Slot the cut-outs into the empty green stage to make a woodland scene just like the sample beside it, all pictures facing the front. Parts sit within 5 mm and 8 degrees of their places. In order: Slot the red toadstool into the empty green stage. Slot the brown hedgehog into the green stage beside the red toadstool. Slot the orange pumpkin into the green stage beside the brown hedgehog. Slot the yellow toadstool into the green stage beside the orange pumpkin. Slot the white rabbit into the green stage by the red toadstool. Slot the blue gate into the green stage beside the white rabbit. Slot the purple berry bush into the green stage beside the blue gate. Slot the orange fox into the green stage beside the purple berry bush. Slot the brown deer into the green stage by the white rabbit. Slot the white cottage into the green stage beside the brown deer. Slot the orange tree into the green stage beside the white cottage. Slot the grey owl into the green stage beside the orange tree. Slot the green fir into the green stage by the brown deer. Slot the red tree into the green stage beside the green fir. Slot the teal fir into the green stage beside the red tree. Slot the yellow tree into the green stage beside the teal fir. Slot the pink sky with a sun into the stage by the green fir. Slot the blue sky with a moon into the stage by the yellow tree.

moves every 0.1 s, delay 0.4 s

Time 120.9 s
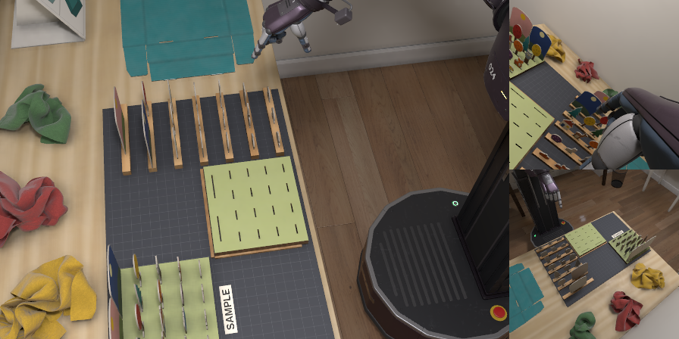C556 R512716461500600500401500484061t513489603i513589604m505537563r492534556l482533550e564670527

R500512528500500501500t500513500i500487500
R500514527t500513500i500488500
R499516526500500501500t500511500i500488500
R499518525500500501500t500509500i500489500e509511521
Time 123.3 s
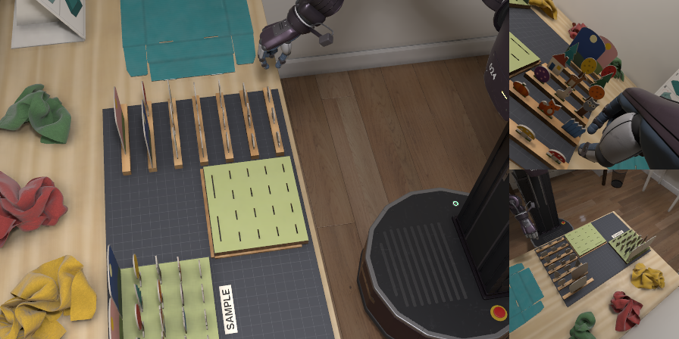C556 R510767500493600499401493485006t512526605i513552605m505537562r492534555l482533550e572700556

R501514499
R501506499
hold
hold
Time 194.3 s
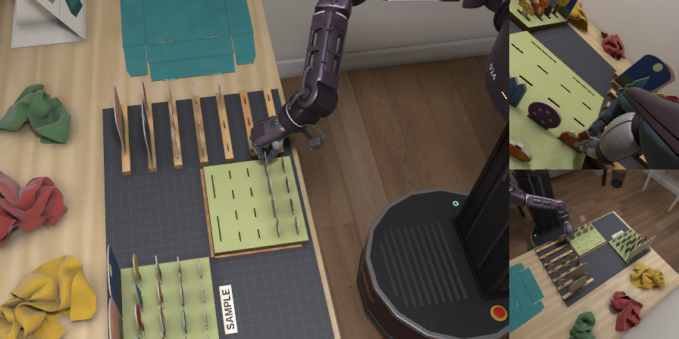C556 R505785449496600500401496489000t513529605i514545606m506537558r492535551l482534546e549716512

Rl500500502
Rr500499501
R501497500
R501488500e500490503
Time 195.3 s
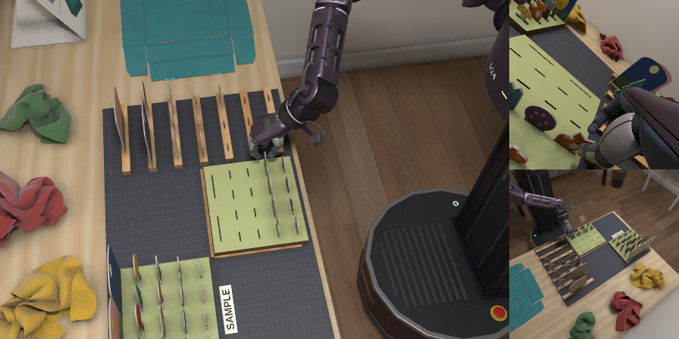C556 R505781449495600500401495489007t513525605i513553605m506537562r492534555l482533550e549713513

R457491536500498502500e503497512
R456491537e503496508
R456492537500498502500
R458495535
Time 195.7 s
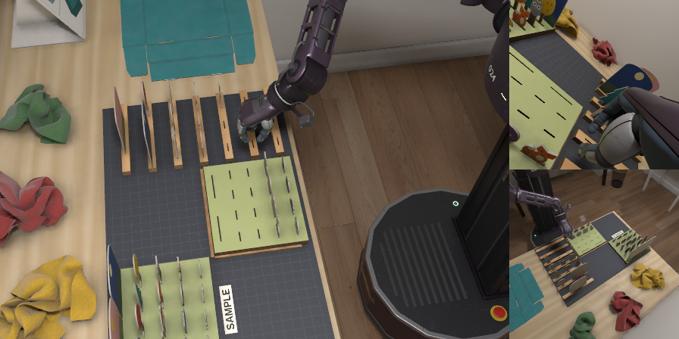C556 R497774456495600500401495487007t513525605i513553605m506537562r492534555l482533550e550709518

R463498531
R474504523
R484509514
R493509506
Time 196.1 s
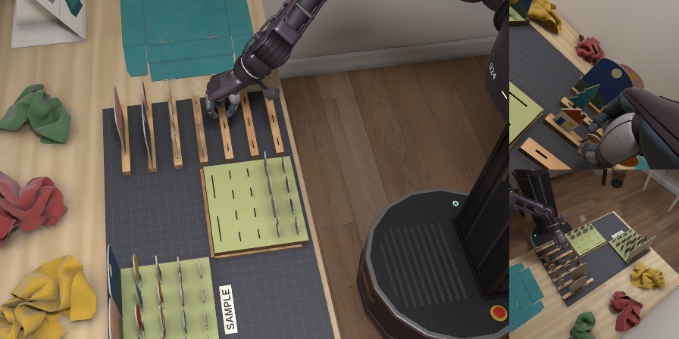C556 R480770470493600499401493485007t513525605i513553605m506537562r492534555l482533550e551708521

hold
hold
hold
hold
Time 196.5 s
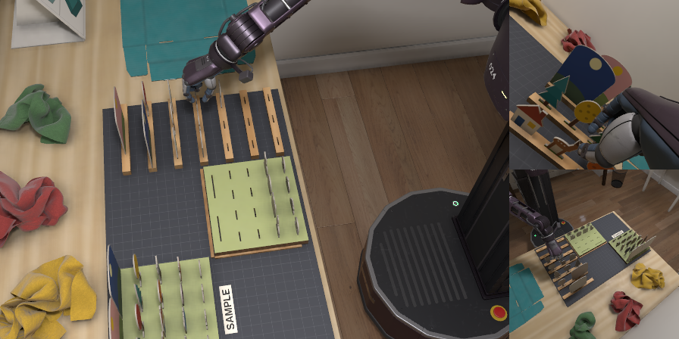C556 R468772480493600499401493484007t513525605i513553605m506537562r492534555l482533550e550712518

hold
R501511499
R501523499
R501529499
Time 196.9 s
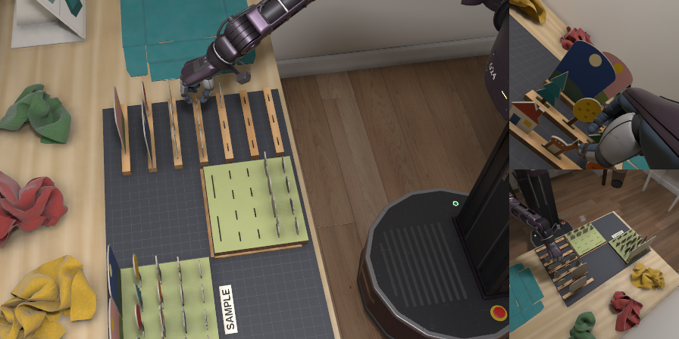C556 R467773481493600499402493484007t513525605i513553605m506537562r492534555l482533550e550713518

R501525499
R501515500
hold
hold
Rt500506500i500496500
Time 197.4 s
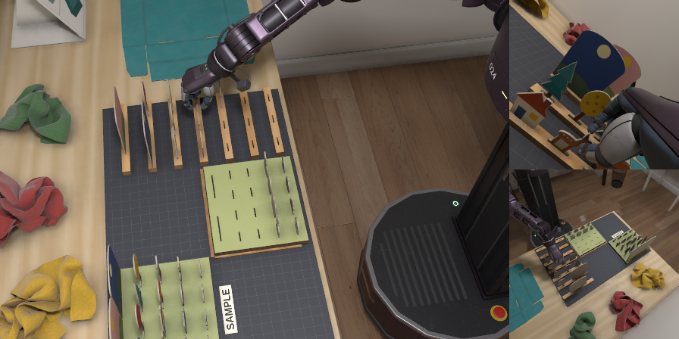C556 R467780481493600499402493484007t513525605i513553605m506537562r492534555l482533550e550718516

hold
Ri500496500
Rt500505500i501495500
Rt500505500
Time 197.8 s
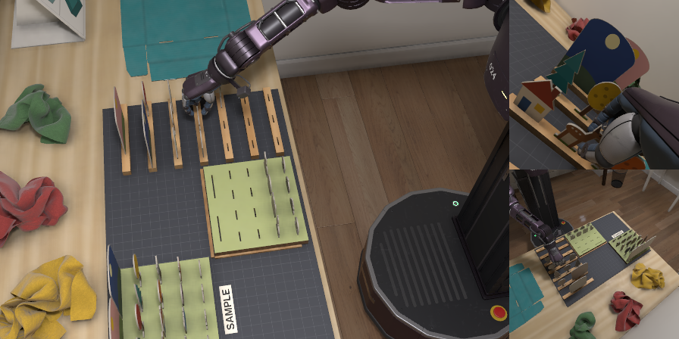C556 R467784481493600499402493484007t513525605i513553605m506537562r492534555l482533550e550720515

Rt500505500i501495500
R502498499t500504500i500495500
R502489499t500504499i500497499
R501478499t501505498i501495498m500499498r500500498l500500498e500485506
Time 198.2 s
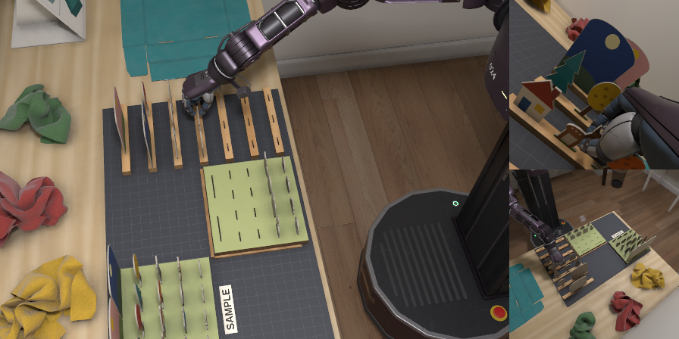C556 R467784481493600499402493484000t513531605i513549605m506537562r492534555l482533550e550720515

R501464499500501500500t501508498i501494498m500500497e499478508
R501455499500502500500i501493498r500500497e500471508
R502450498m500500498l501500498
R504451495500502500500
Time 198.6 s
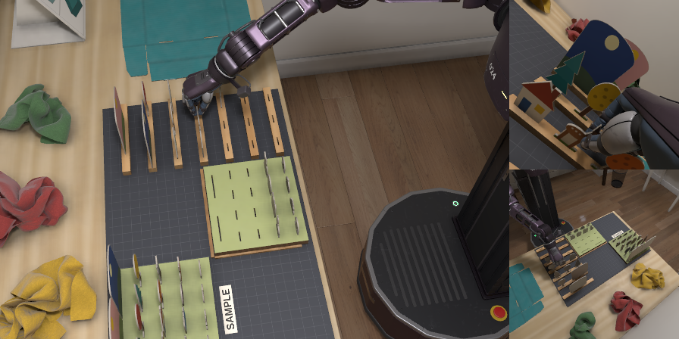C556 R467783481493600499402493484000t512534605i513546606m506537562r492534555l482533550e550720515

R508459487
R511468478500502500500
R516480466500502500500m500500499r500501499l500501499
R520490458500502500500
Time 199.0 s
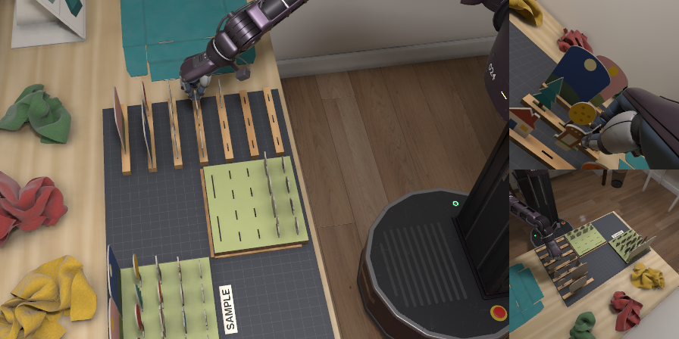C556 R467767480492600499401492486000t513535605i514546606m506537559r492534552l482533548e550709518

R523500452500502500500e496494479
R525507449e495497474
R525512449500502500500e496499471
R526515448
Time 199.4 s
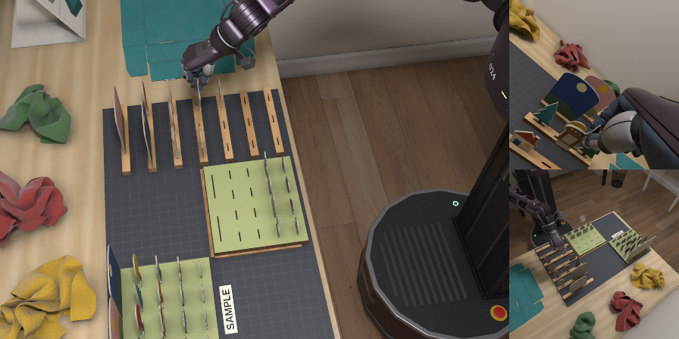C556 R471754473492600499401492489000t513535605i514546606m506537558r492534552l483533547e550702518

R525516449500502500500
R525517449
R525517450500502500500
R524516450500502500500e503509458
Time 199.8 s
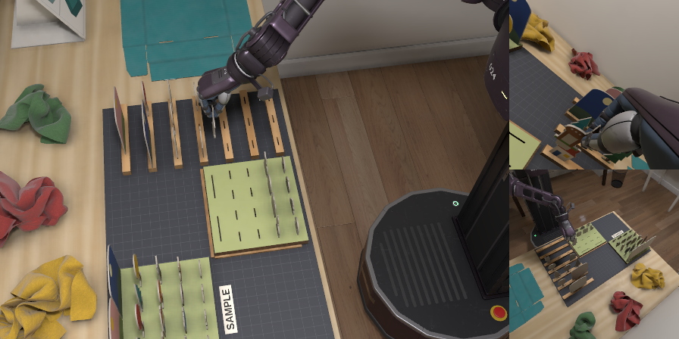C556 R480756455492600500401492491000t513535605i514546606m506537558r492535551l482534546e549700509

R525516450e505510456
R524516450500501500500
R523519454500501500500
R519520462e510527467
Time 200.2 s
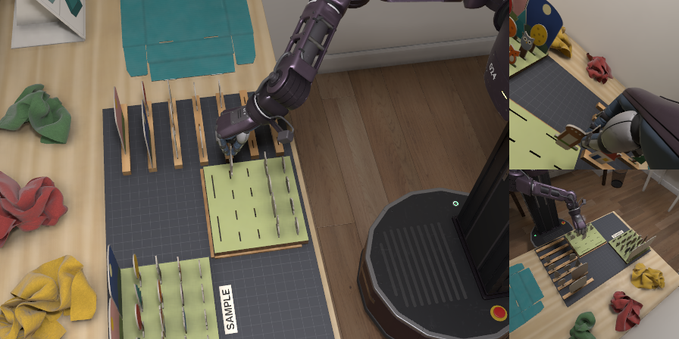C556 R489763435492600500401492493000t513535605i514546606m506537558r492535551l482534546e548704495

R512521475e508532478
R507520488e506528491
R503513497
R501505500
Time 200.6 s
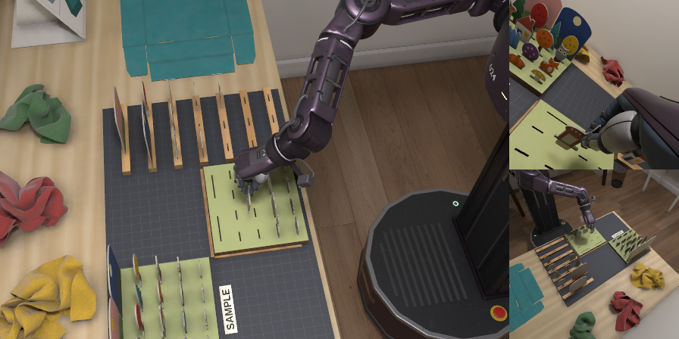C556 R498770417493600500400493495000t513535605i514546606m506537558r492535551l482534546e551709478

hold
hold
hold
R502502501498498498500
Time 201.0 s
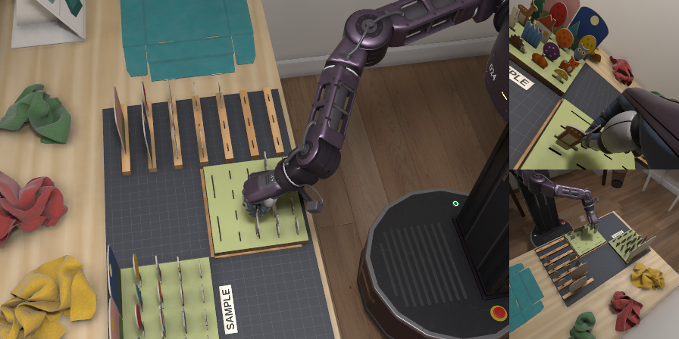C556 R501777410493600500400493496000t513535605i514546606m506537558r492535551l482534546e553719473

R503504502497497497500e497507509
R503504502498497497500e498509508
R502503500e501509505
R501504500e501508500
R501505500e502509502
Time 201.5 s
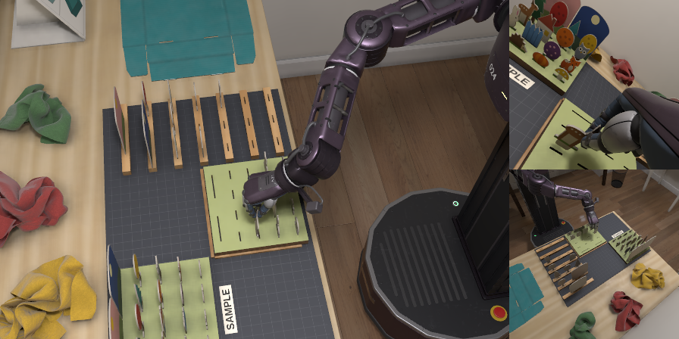C556 R501777410493600499400493495000t513535605i514546606m506537558r492535551l482534546e553719473

R501506500e502509501
R501504500e502509501
Re501505500
hold
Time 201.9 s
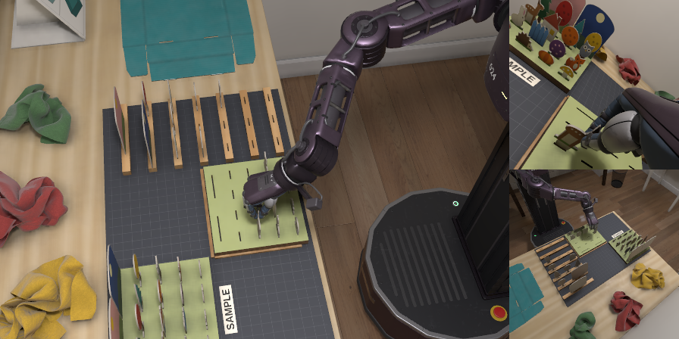C556 R502779410496600497400496492000t513535605i514546606m506537558r492535551l482534546e553722475

hold
hold
R501504499
R501507499t500505498i501495498
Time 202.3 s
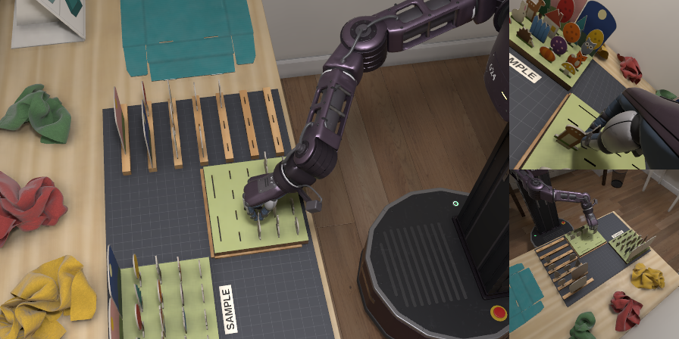C556 R502781410496600497400496492000t513535605i514546606m506537558r492535551l482534546e553725476

R501507499t500502500i500498500
Rt500499500i500501500
Rt500497500i499503500
Rt500495499i499505499
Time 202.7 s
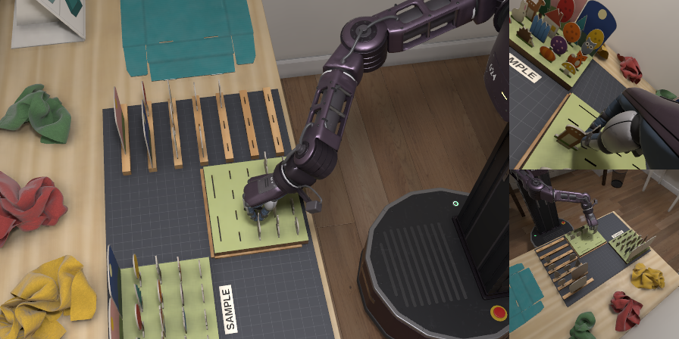C556 R502782410496600497400496492000t513535605i514546606m506537558r492535551l482534546e553726475

Rt501490498i499513499m500500502r500500502l500500501
R501499500i499509498m500500503
Rt500495499i500503499m500500502r500500503
Rt500499500i500498500m499500502l500500501
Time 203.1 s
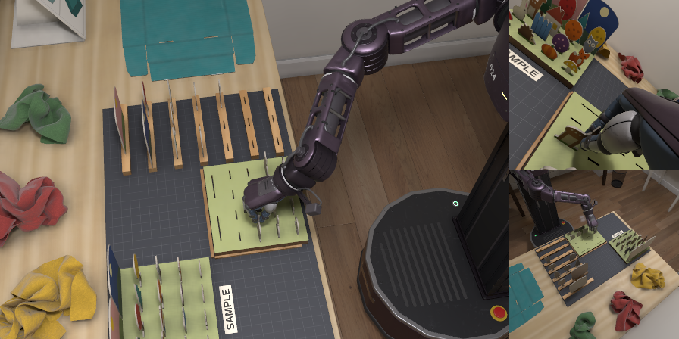C556 R502783410496600497400496492000t512532606i513546606m506537558r492535551l482534546e554727475

R501499500m499500502l500500501
R501497500r500500501l500500501
R501489500l500500501
R501480500m500500501r500499501l500500501
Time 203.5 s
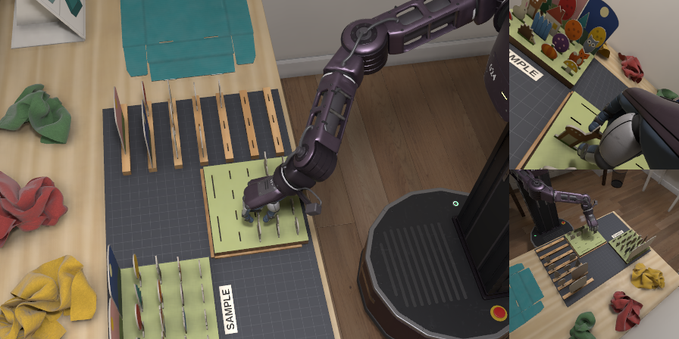C556 R502783410496600497400496492009t513525604i513555605m506537560r492534553l482534547e554727475

R501472500500499500500
R500469502500498501500
R495474510l501499501
R488482521501498501500
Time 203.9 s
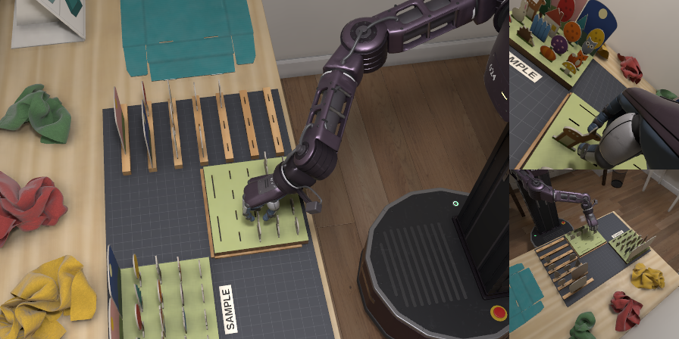C556 R502781410496600497400496492007t513525604i513553605m505537562r492534555l482534548e554726475

R481490533e492490527
R476495542501498501500
R473498547501498501500
R472499548501498501500
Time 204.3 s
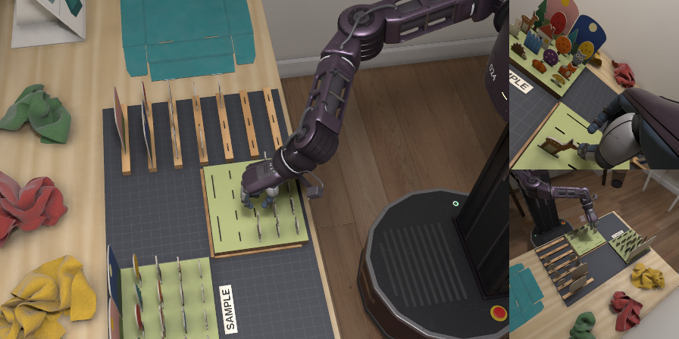C556 R500771413495600497401495491007t513525604i513553605m505536562r492533555l482533549e551721479

R472498548501498501500
R472499547500498501500
R472499548500498501500e500499528
R472499547e502497525
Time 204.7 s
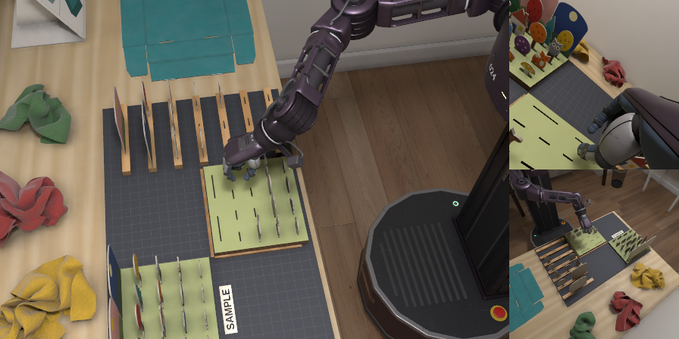C556 R491769429494600498401494488007t513525604i513553605m505536562r492533555l483533550e549718491

R474500544501499501500
R477503539
R484509528
R491513517
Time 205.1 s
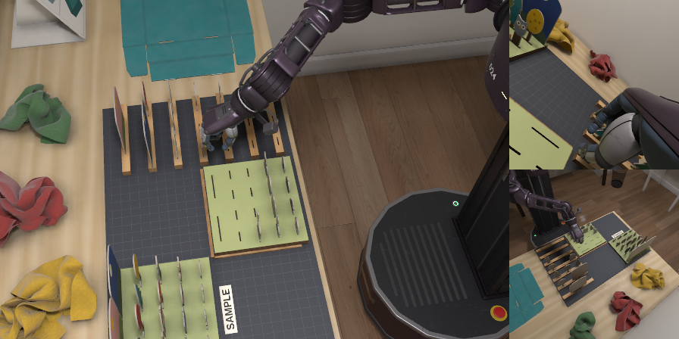C556 R479769447493600499401493485007t513525604i513553605m505536562r492533555l483533550e548719503

R497510507
R499503502
R501500500
hold
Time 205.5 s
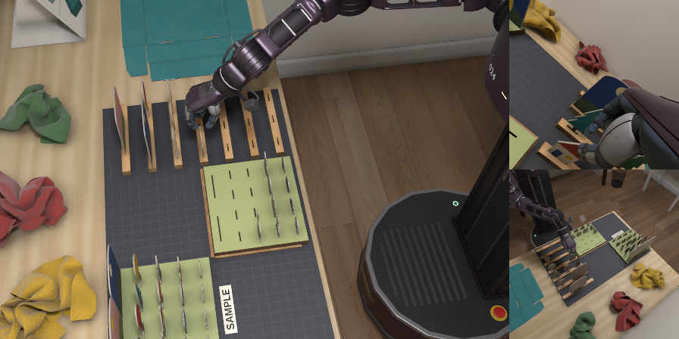C556 R471771461493600499401493484007t513525604i513553605m505536562r492533555l483533550e549719508

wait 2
R501509499
R501519499
R501523498
R501519498
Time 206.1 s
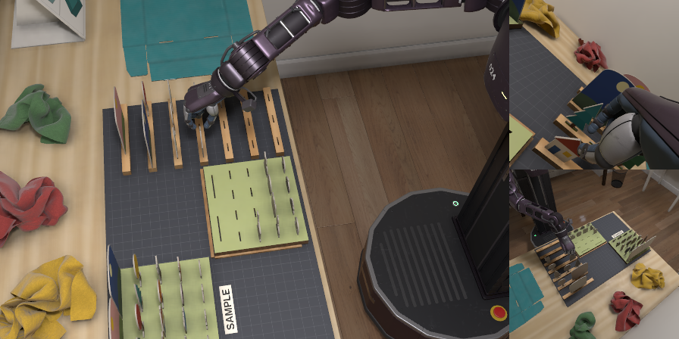C556 R470773463493600499401493484007t513525604i513553605m505536562r492533555l483533550e549721508

R501511499
R501504500
hold
Rt500504500i501495500
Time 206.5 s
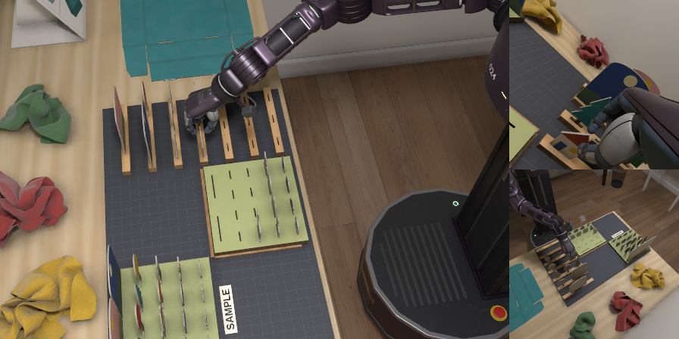C556 R470779462493600499401493485007t513525604i513553605m505536562r492533555l483533550e549724507

hold
Rt500504500
Rt500504500i500495500
Rt500504500i500495500
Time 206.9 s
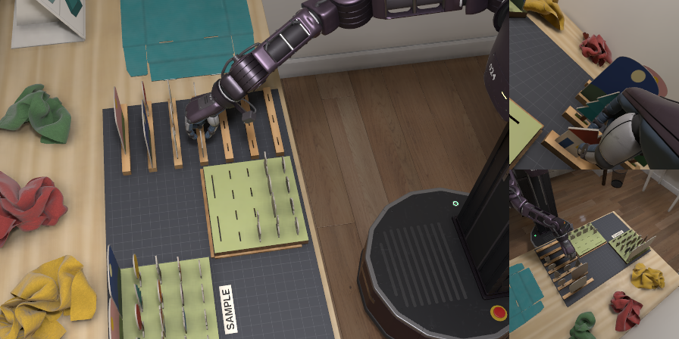C556 R470782462493600499401493484007t513525604i513553605m505536562r492533555l483533550e550726506

Ri500495500
Rt500504500i501496499
Rt499502500i500498500
Rt500504498i501495498m500500499r500500499l500500499
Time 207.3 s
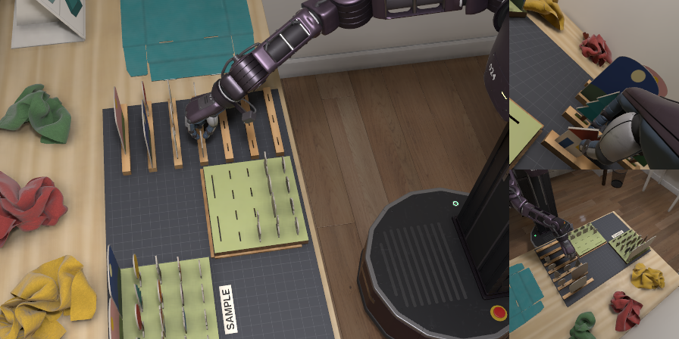C556 R470782462493600499401493484000t513530604i514547606m505536562r492533555l483533550e550726506

Rt500504498m500500498r500500498l500500498
R501498499t500505498i501493498m500500497
R501490499i501495499r500500498l500500498
R502481498m500500497
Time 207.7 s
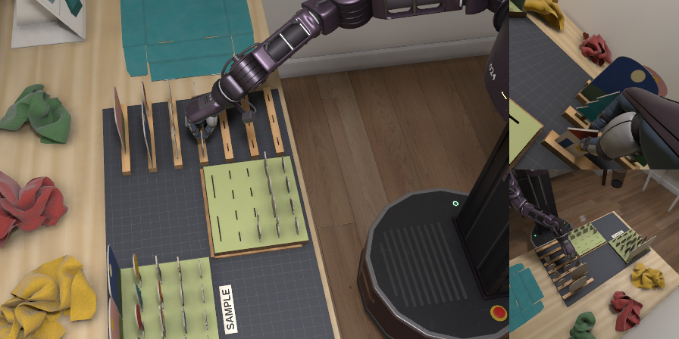C556 R470782462493600499401493485000t513532605i514545606m505536562r492533555l483533550e550726506

R504475496500501500500t501505499r500501498l500501499
R507476490500502500500e498486502
R515482479500503500500e497487497
R522488468500503500500
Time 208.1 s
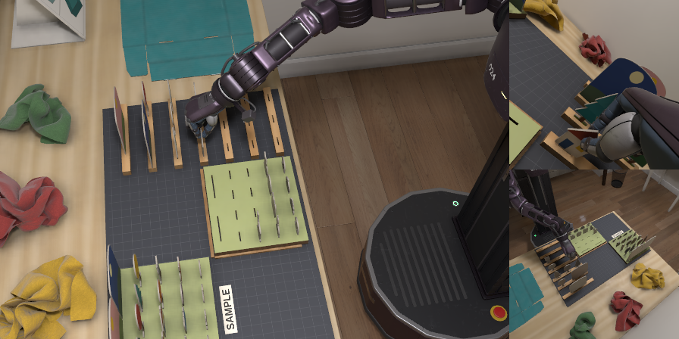C556 R470780462493600499401493485000t513532604i514544606m505537559r492533553l482533548e550725506

R529493459500504500500
R532495455500504500500
R533497453500503500500
R533497453500503500500e500499474
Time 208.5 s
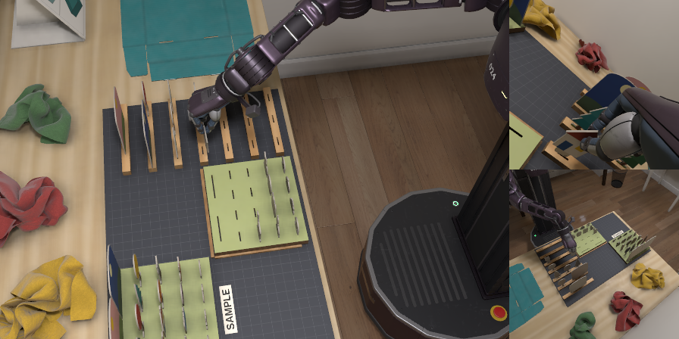C556 R473772458493600499401493487000t513532605i514543606m505537558r492534552l482534547e549720507

R533497454500503500500e500497470
R532498455500503500500e501498467
R529502460
R523507468
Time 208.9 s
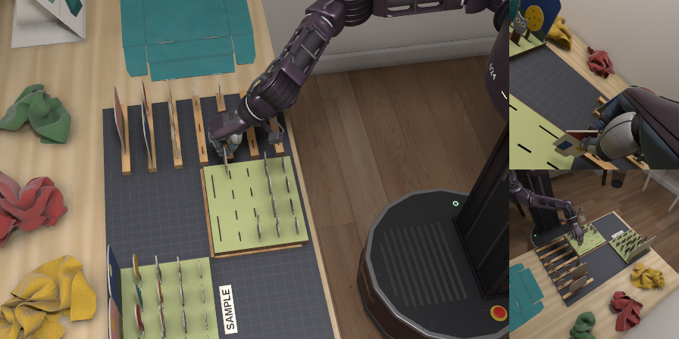C556 R485770441492600500401492492000t513532605i514543606m505537558r492534552l482534547e548719501

R514512481
R507515491
R503510497
R502504499500500500500
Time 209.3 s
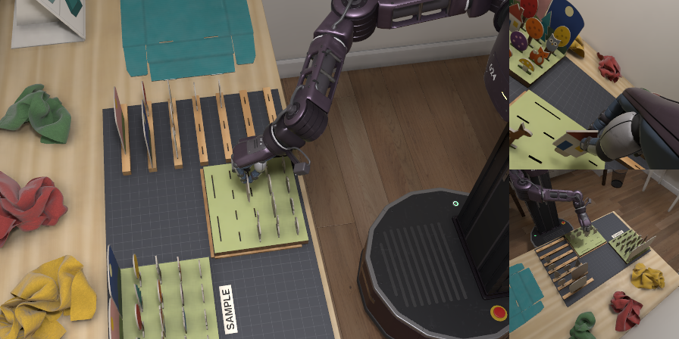C556 R496770425492600500400492495000t513532605i514543606m505537558r492534552l482534547e549719490

hold
hold
hold
R501502500500501501500
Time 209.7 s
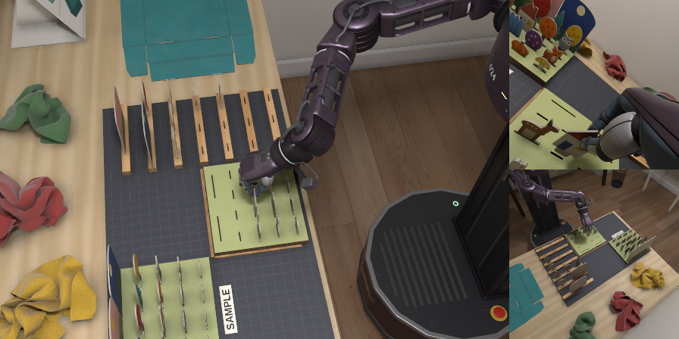C556 R499775421493600500400493495000t513532605i514543606m505537558r492534552l482534547e550722486

R502504501499502501500t502506498l500500499
R502505501499502501500
R502505501
R501505500
R501505499
R501505499
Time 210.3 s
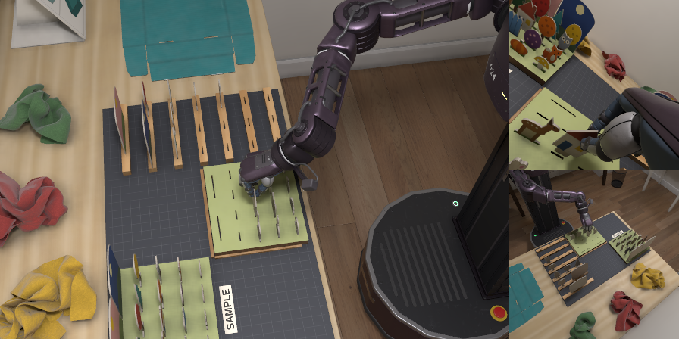C556 R499776421492600500400492497000t513532605i514543606m505537558r492534552l482534547e550723486

R501505499
hold
hold
hold
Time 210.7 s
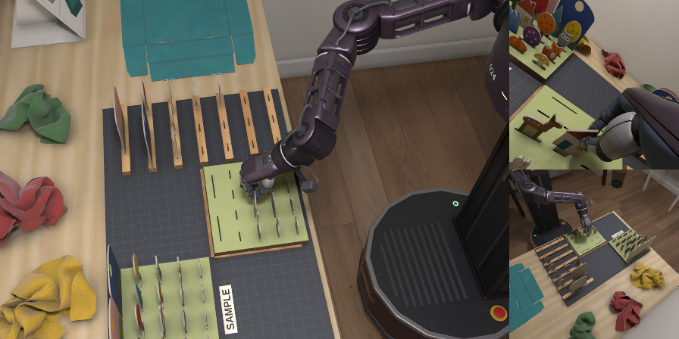C556 R499778421491600499400491498000t513532604i514543606m505537558r492534551l482534546e550724486

R500493500
R498488500
R498489499
R500495499
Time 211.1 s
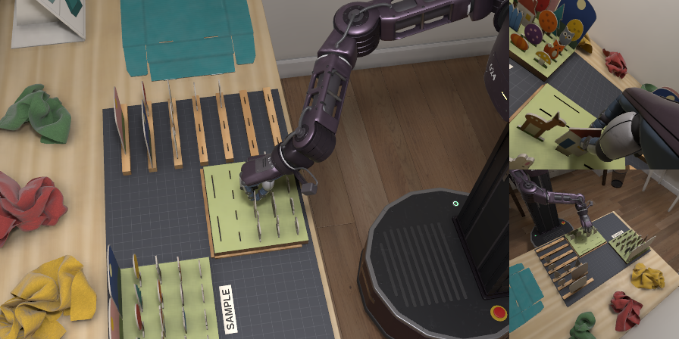C556 R499779421492600499400492498000t514532604i514544606m505537558r492534551l482534546e551725485

hold
hold
hold
R502502500501498500500
